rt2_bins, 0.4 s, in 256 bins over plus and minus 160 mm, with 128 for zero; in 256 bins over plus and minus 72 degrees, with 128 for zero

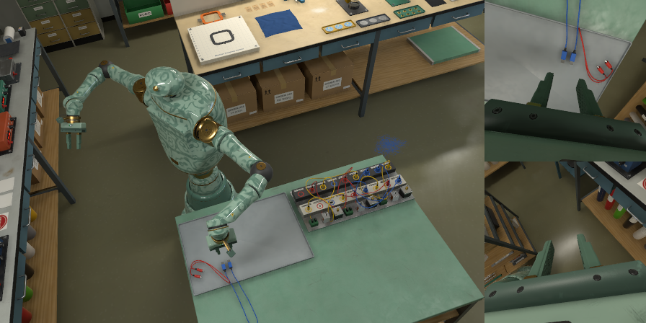R 460 -375 240, 57 41 -71, 58 -81 0, 40. L 360 579 184, -4 -6 -100, 86 -51 -1, 40. Base. Camera 773 1242 1640, -42 -48 -77, -67 73 -9

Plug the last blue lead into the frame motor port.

0 128 128 128 128 128 128 163 128 128 128 128 128 128 163 133 124 127
